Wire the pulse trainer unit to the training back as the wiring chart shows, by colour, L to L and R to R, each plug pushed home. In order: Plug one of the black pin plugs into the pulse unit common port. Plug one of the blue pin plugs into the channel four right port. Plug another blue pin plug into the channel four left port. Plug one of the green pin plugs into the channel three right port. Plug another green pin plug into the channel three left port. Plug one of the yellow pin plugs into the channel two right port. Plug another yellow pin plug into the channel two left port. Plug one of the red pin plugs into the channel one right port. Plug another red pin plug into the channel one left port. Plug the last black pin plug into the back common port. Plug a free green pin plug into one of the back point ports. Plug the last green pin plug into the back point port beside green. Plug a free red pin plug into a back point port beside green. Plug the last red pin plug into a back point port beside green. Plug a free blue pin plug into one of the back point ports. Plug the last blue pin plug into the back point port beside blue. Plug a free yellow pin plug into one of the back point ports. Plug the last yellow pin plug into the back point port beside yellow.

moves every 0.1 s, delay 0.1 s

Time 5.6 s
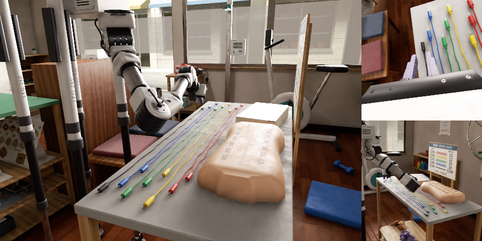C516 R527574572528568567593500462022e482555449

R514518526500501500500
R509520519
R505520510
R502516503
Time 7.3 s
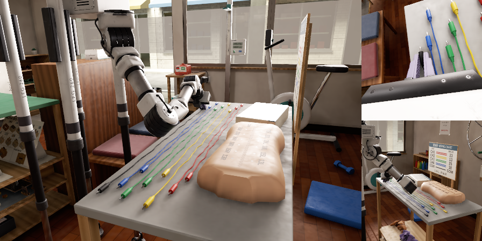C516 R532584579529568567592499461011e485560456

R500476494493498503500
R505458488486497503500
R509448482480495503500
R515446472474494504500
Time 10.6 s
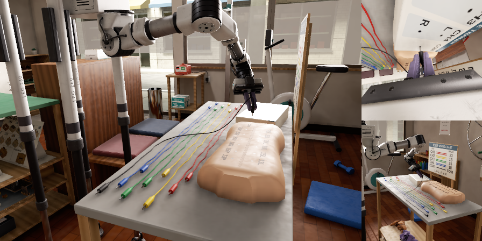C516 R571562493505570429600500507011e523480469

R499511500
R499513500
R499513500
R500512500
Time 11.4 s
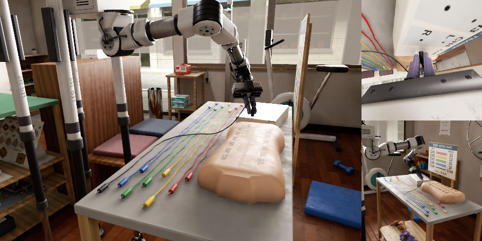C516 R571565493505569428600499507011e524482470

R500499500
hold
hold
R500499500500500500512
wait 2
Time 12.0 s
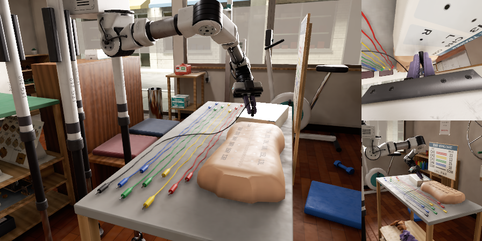C516 R571565493505570429600500507011e524481469

hold
hold
hold
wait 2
R499491509501500500500
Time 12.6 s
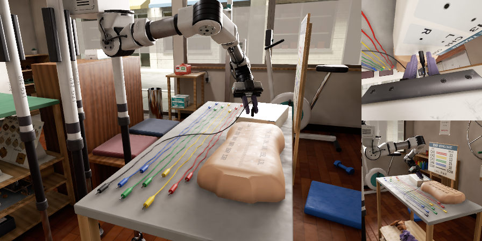C516 R571565493505570429600500507023e524481469

R497481520503501499500
R492474537512503498500
R485476549522505497500
R479482556529506496500
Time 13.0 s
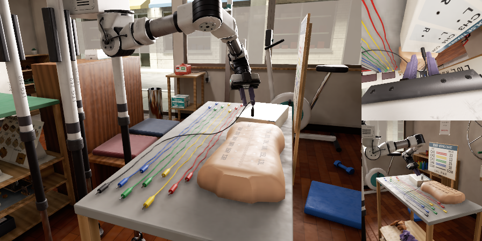C516 R567555509505583444600495502023e523477469

R475490558532507495500
R474496557533508496500e488517472
R474499555534508496500
R474501553534507495500
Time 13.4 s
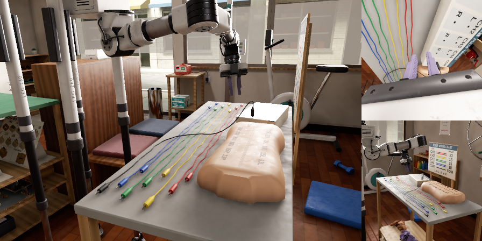C516 R558554528507598479599491491023e518482459

R474503552534507495500
R474507552534507496500
R475512552534508496500
R475520552534508495500
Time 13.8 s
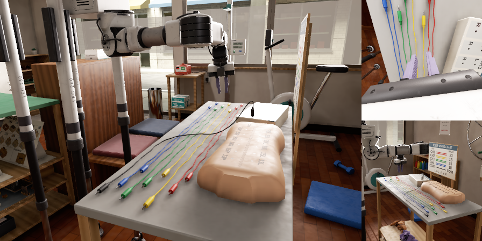C516 R547558551516595528596491475023e513497450

R475526551534507495500
R476532549533506495500
R478534545530506496500e467584497
R481530536523505497500
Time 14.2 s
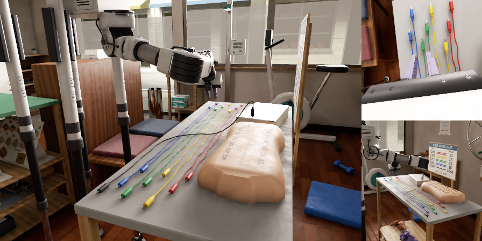C516 R539569567524577559594497465023e503525446

R486522526515503498500
R492512514507501499500
hold
R500501501501500500500
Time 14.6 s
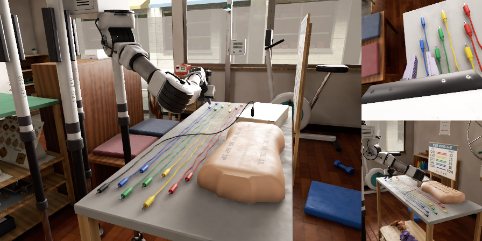C516 R536575574527569568593500463023e497538447

hold
hold
R504502508500500500494
R507505517
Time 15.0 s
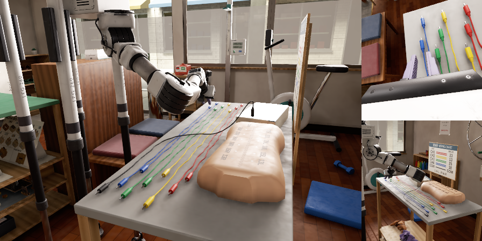C516 R536575575527568568593500463023e498539448

R511509526500501500500
R512512527
R509514521
R505515512
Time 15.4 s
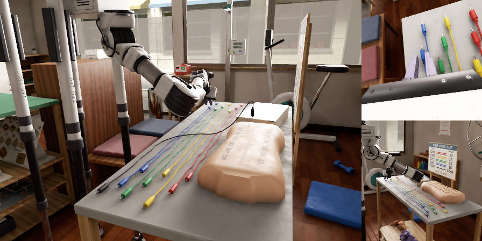C516 R541580585528568568593500462017e503544458

R501513505
R500510501
R500506500
hold
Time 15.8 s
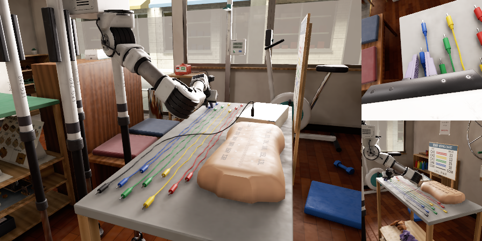C516 R541583586528567568593500462017e502546459

R500505500499500501484
hold
hold
hold
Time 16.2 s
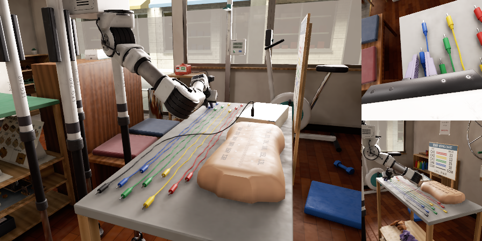C516 R542583586529567568592499462011e502546459

hold
hold
hold
hold
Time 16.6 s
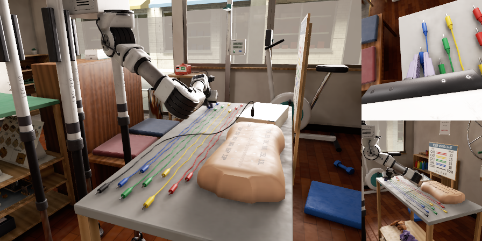C516 R541583586529567568592499462011e502546459

R499493498496499502500
R501480494492499503500e521473501
R504462489485497503500
R508451483479495504500
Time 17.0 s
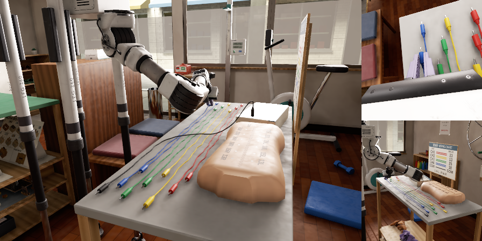C516 R542576584526575561593498463011e510536460

R512449473474494505500
R517454462470493505500
R522467451468493505500
R524480446467492506500
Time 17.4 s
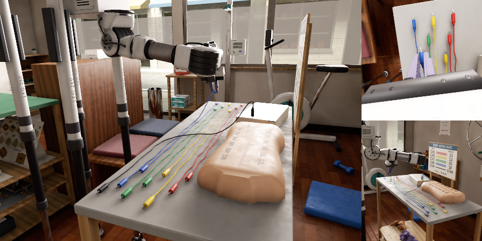C516 R548557570516594530596492474011e522507464

R526492443467493507500
R527496441467493506500
R527498440467493506500e507471517
R527499439467492506500
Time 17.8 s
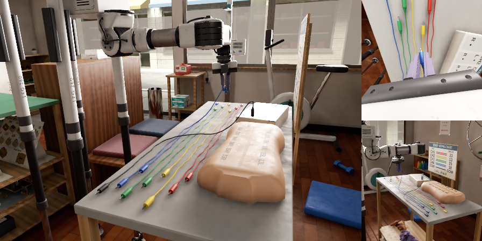C516 R558554548506599488599492487011e525491469

R527501438466492506500e506468523
R528502435467493505500e504464523
R526504435469493505500e502466522
R522508437473494505500e501480515
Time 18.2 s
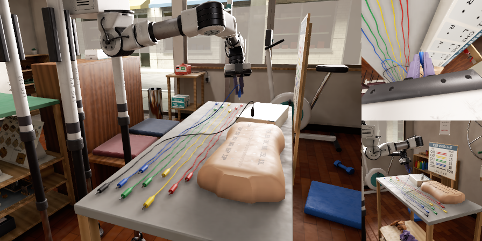C516 R569555520502583444600499501011e527479478

R514511449480495503500
R507513464488497502500
R502509481
hold
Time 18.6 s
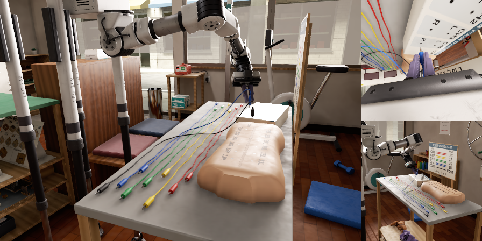C516 R572558508501574432600502504011e527478479

hold
hold
R501505500500501499500
R502509500499502499500
R501509500499502499500
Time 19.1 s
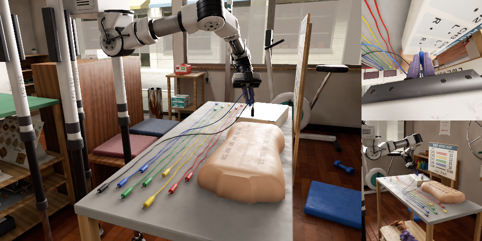C516 R572560508502574432600501503011e528479479

R500506500
R500504499
R500505499
R500505500
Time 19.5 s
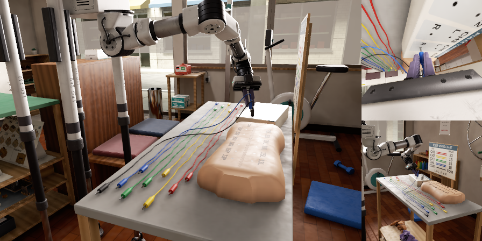C516 R573562508501573432600500502011e528480480

R500506501
hold
hold
hold
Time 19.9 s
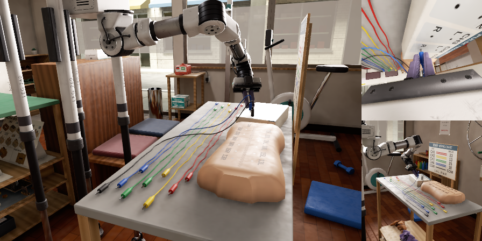C516 R572563508501573431600500502011e528481480

R500501501
hold
R500503501
R500507501
R500510501
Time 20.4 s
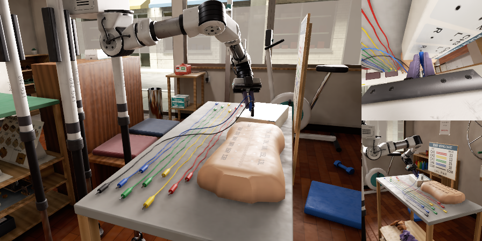C516 R572564508501572431600500502011e529481480

R500512501
R500510501
R500502501
R500499501
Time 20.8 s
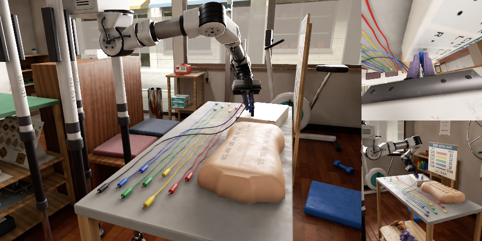C516 R573565508501572431600500502011e529482481

hold
hold
R500499501501500500511
hold
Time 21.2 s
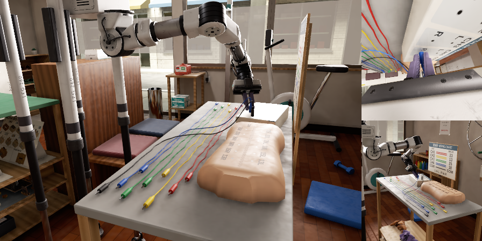C516 R573565508501573432600500502011e529482480

hold
hold
hold
hold
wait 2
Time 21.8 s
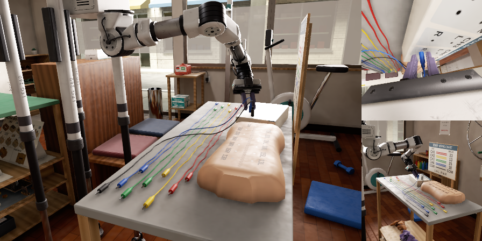C516 R573565508501573432600500502022e528482480

R500491509
R499482519503501499500
R496475536511502498500
R491475548521504496500
R486482558528506495500
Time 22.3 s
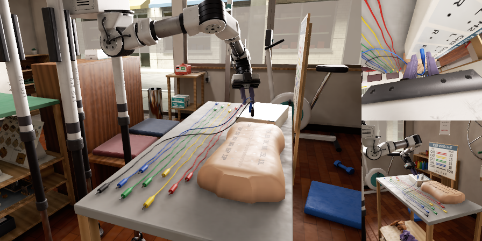C516 R571557521502582443600497499022e528478481

R482490560531507495500
R481496559532507495500
R481499556532507495500
R481501555533507494500
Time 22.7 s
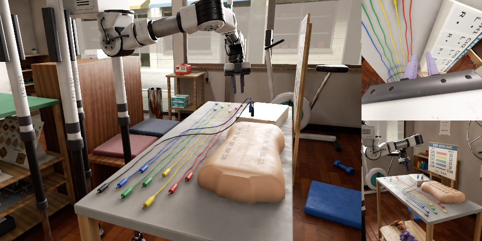C516 R565554541505597477599493489022e525480473

R480503555533507494500
R481507554533507494500
R481512554533507495500
R481520554534507495500
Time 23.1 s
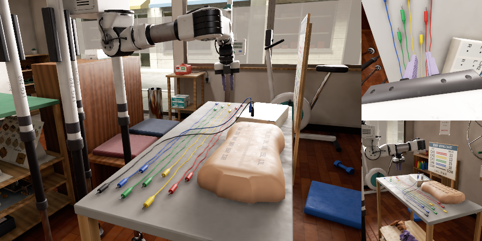C516 R557557565514596524597492475022e523492465

R481526553534506495500
R482532550532506495500e486574491
R483534545528506495500e483577498
R485530537521504496500
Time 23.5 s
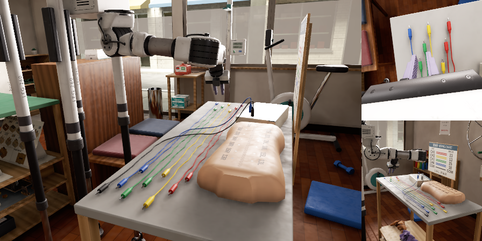C516 R551567582523580556594497466022e518519461

R489522526514502497500
R495513513
R498506505
hold
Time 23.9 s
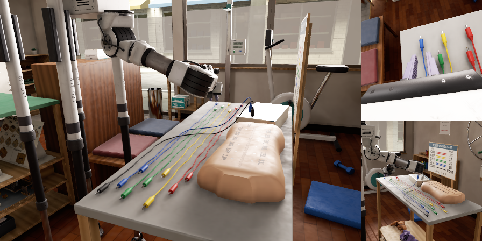C516 R548575591527569568593500463022e515531463

hold
hold
R504502508501501500497
R509505517501502500500
R512509526500503500500
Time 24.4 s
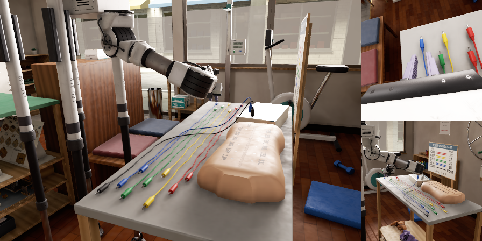C516 R548576593528568568593500462022e516533466

R513512528500504500500
R510514522
R506515512e502507513
R502513504
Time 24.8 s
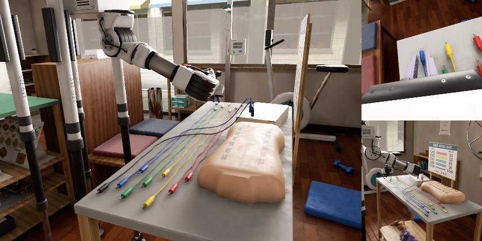C516 R553580603530568567591500459019e518537475

R500510501
R500506500
R500505500
R500505500499500501481
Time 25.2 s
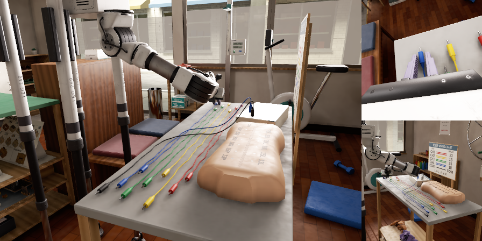C516 R553583603531567567591500459019e518538476

hold
hold
hold
hold
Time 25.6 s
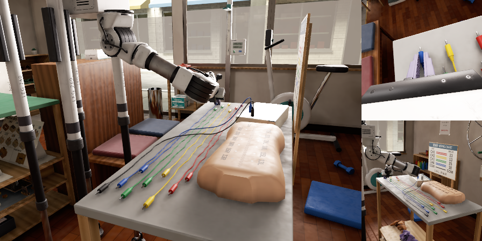C516 R554583603531567567591499458011e518538476

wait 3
R498493498497499502500
R499480494494498502500
R504461488488497502500
R506451480483496503500
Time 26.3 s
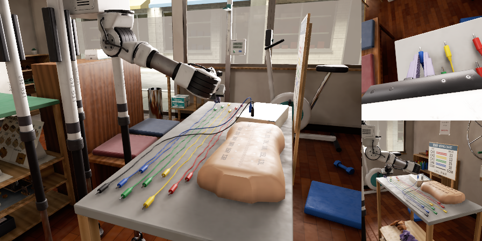C516 R554573600528575560592497461011e522529476

R510448469478495504500
R513454459476494505500
R518467446473493505500
R520480437471493505500
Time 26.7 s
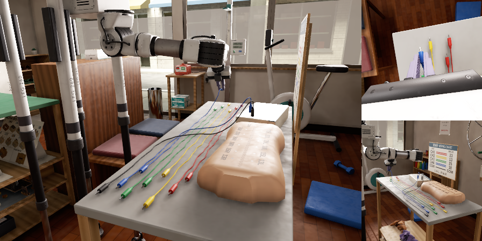C516 R560556582518592534595492471011e528503475

R522491431469493505500
R523496429468493506500
R523499428467492506500
R523499428467492506500
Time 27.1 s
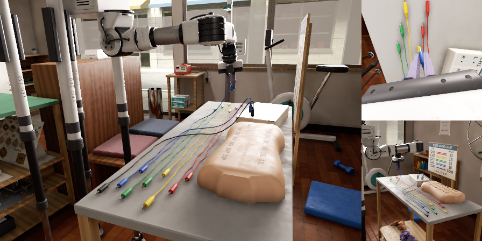C516 R568554555509599494598490485011e528488476

R523499428467492505500
R523499428468493505500
R522499428470493505500
R522501428472494505500
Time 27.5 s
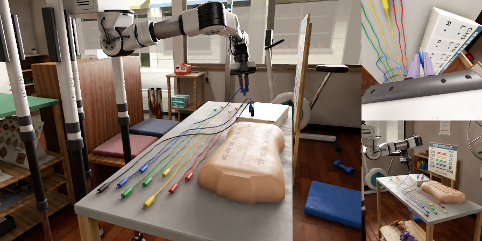C516 R577554527505589455600494498011e528480479

R519504431474494504500
R516509437478494503500e500504497
R510512451484496502500e499506494
R505513465490498502500
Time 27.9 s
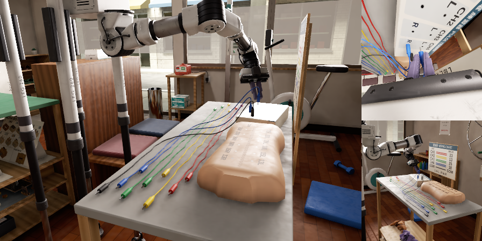C516 R582556506504575434600498505011e528480478

R502508482
hold
hold
hold
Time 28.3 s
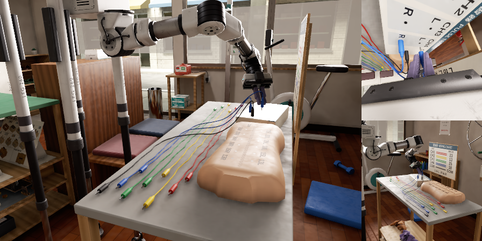C516 R582558502504573432600499506011e527481478

R501505499500499500500
R501508498500498500500
R500508498
R500505499
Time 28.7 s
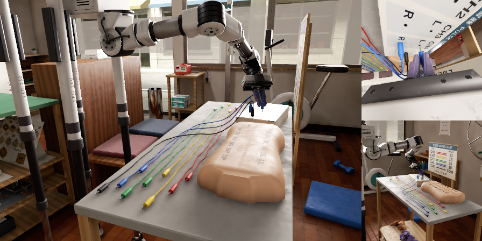C516 R583561501506573431600499507011e527482477

R500504500
R500505500
R500505501
R500505501
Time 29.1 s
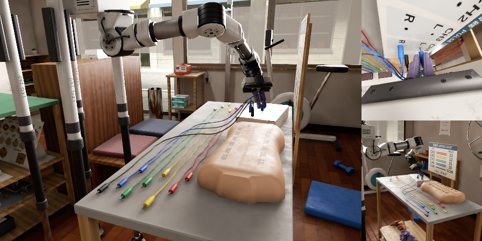C516 R582562501506572431600499507011e528483477

hold
R500504500
R500503500
hold
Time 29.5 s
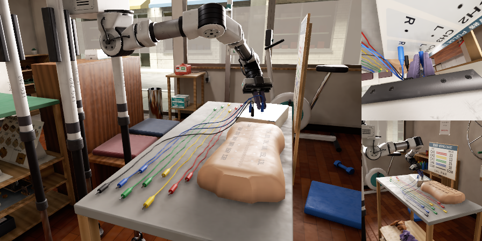C516 R582563501506572431600499507011e528484478

hold
R500504501
R500508501
R500511501
R500512500
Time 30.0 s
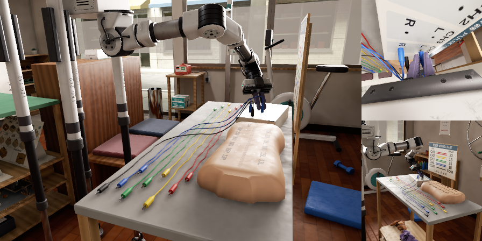C516 R582564501506572431600499507011e528484478

R500507500
R500500500
R500499501
hold
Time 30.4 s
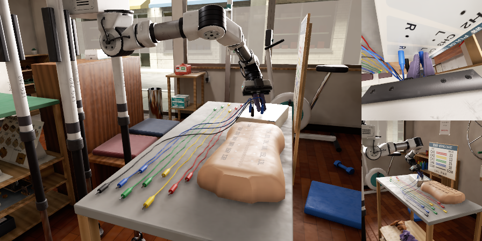C516 R582565501506572431600499507011e528485478

hold
R500499501500500500512
hold
hold
hold
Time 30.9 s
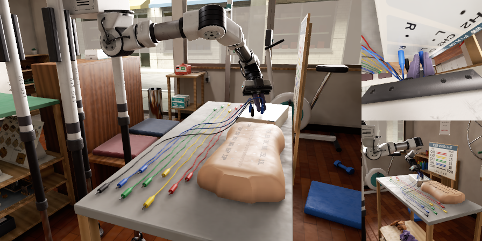C516 R583565501506572431600499507017e528485478

hold
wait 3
R500491508501500500500
R498482517503501500500
R491475531512503498500
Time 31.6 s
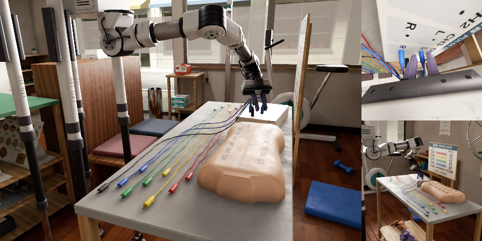C516 R582561504505574433600499507023e528483479

R483476540522505497500
R476482544529507496500
R472489543531507496500
R469495542532508496500
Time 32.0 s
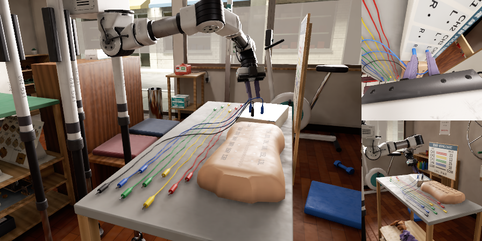C516 R575554519506590456600494500023e524480470

R469498540532508496500
R469502538533508496500
R470504538533508495500
R470509537533508495500e475541462
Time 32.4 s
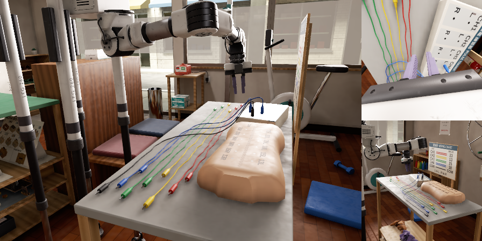C516 R563554534510599497599490486023e516487454

R471513537533507496500
R471519536533507496500
R472523535533507496500
R473530534532507496500
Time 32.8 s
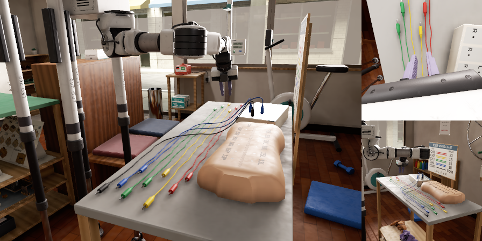C516 R552560549518591538596493472023e505508442

R475533532530506496500
R479529526523505497500
R485521519515503498500
R492512510
